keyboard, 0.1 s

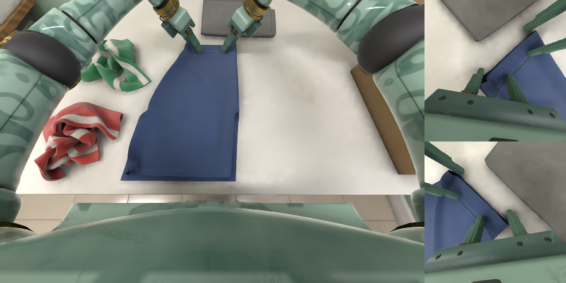R 59 343 504, -43 89 14, 56 14 82, 50. L -63 342 499, 44 89 14, 58 -16 -80, 50. Base. Head 0 69. Camera 363, 0 93 36, 100 0 0

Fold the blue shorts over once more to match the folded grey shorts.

R> s1 x7 L> d1 s1 x7
